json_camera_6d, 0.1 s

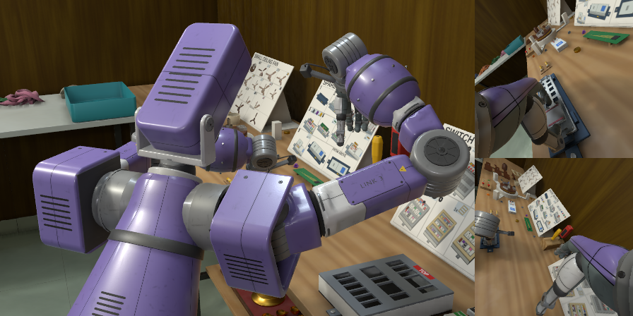R 248 -56 1287, 3 94 34, 41 -32 85, 96, tips 15 -12 123, 21 106 124, 4 106 125, -13 107 122. L 54 135 1627, 4 95 32, 34 29 -89, 30, tips 15 -15 107, 16 -75 108, 6 -45 63, -10 -42 57. Base. Camera 696, -3 -94 -34
{"right": {"position": [0.248, -0.056, 1.287], "rotation": [-0.911, -0.113, 0.397, 0.411, -0.317, 0.855], "gripper": 0.096, "thumb": [0.015, -0.012, 0.123], "index": [0.021, 0.106, 0.124], "middle": [0.004, 0.106, 0.125], "ring": [-0.013, 0.107, 0.122]}, "left": {"position": [0.054, 0.135, 1.627], "rotation": [0.940, -0.144, 0.309, 0.339, 0.291, -0.895], "gripper": 0.030, "thumb": [0.015, -0.015, 0.107], "index": [0.016, -0.075, 0.108], "middle": [0.006, -0.045, 0.063], "ring": [-0.010, -0.042, 0.057]}, "base": [0.000, 0.000, 0.000]}

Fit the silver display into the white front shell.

{"right": {"position": [0.248, -0.056, 1.287], "rotation": [-0.911, -0.113, 0.397, 0.412, -0.317, 0.854], "gripper": 0.096, "thumb": [0.015, -0.012, 0.123], "index": [0.021, 0.106, 0.124], "middle": [0.004, 0.106, 0.125], "ring": [-0.013, 0.107, 0.122]}, "left": {"position": [0.046, 0.105, 1.619], "rotation": [0.942, -0.141, 0.306, 0.335, 0.296, -0.895], "gripper": 0.027, "thumb": [0.016, -0.017, 0.107], "index": [0.016, -0.075, 0.108], "middle": [0.006, -0.044, 0.069], "ring": [-0.010, -0.041, 0.061]}, "base": [0.000, 0.000, 0.000]}
